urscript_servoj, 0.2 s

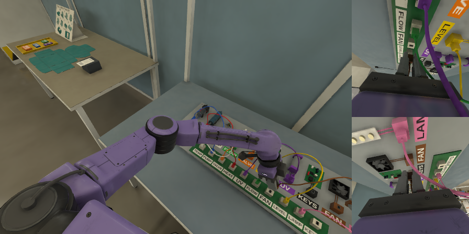R joints 87 72 72 71 -30 -79 -67, 526 -454 89, 12 48 -87, -97 25 0, 15. L joints 76 -4 87 62 -61 -69 -26, 479 -197 89, -13 -48 -87, 97 -25 0, 15. Torso joints 739. Base. Camera 122 35 694, 61 30 -73, 45 -89 0
servoj([1.5234, 1.2595, 1.2585, 1.2400, -0.5180, -1.3793, -1.1671]) # right
rq_move(215) # right
servoj([1.3325, -0.0715, 1.5119, 1.0739, -1.0629, -1.2047, -0.4501]) # left
rq_move(215) # left
set_torso([0.739])
set_base([0.000, 0.000, 0.0000])

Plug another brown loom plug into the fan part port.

servoj([1.5238, 1.2598, 1.2582, 1.2411, -0.5184, -1.3802, -1.1669]) # right
rq_move(255) # right
servoj([1.3323, -0.0723, 1.5117, 1.0723, -1.0627, -1.2048, -0.4503]) # left
rq_move(255) # left
